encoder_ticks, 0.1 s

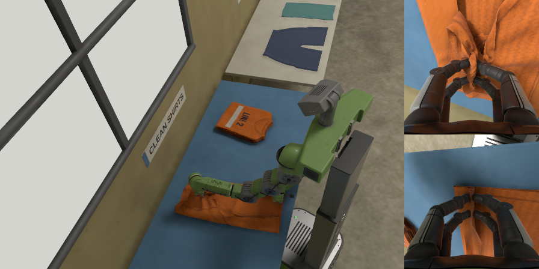R joints -79 -17 53 61 101 155 79, 187 90 851, 14 -36 -92, -32 86 -39, 0, tips 19 -8 145, 18 8 144, -18 9 144, -18 -8 144. L joints 23 29 0 71 159 117 51, 591 332 865, 19 -26 -95, -33 89 -31, 0, tips 18 9 143, 18 -8 143, -18 -8 143, -18 9 143. Torso joints 776. Base. Camera -299 1036 2710, 49 -44 -76, -77 -62 -13
1146,1849,2651,2739,3198,3810,2949,0,19,-8,145,18,8,144,-18,9,144,-18,-8,144,2310,2379,2050,2855,3852,3385,2627,0,18,9,143,18,-8,143,-18,-8,143,-18,9,143,776,0,0,2048

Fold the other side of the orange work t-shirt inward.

1131,1879,2653,2682,3201,3799,2975,0,19,21,125,18,-32,114,-18,-31,114,-18,32,114,2337,2384,2038,2839,3878,3362,2608,0,18,-18,127,18,31,115,-18,30,115,-18,-29,115,775,0,0,2048
